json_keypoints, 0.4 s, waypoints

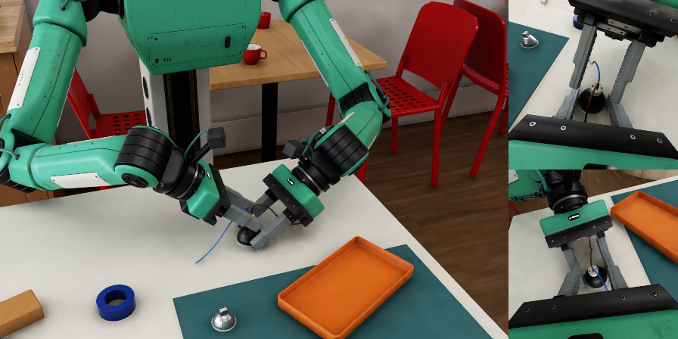R 648 -76 903, 12 76 -64, 99 -15 1, 42. L 647 -74 865, 5 -82 -56, -100 -5 0, 49. Camera 1302 -341 1415, -79 33 -52, 38 92 0
{"right": {"points": [633.4, -167.4, 979.4, 616.9, -71.4, 902.7, 678.5, -80.6, 903.3]}, "left": {"points": [641.0, 24.7, 932.8, 612.3, -76.0, 865.0, 680.9, -72.4, 865.3]}}

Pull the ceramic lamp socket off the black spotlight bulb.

{"right": {"points": [634.9, -168.0, 979.4, 638.1, -74.9, 903.1, 658.0, -77.7, 903.1]}, "left": {"points": [640.4, 24.6, 930.9, 615.9, -75.6, 862.5, 676.4, -72.2, 862.7]}}
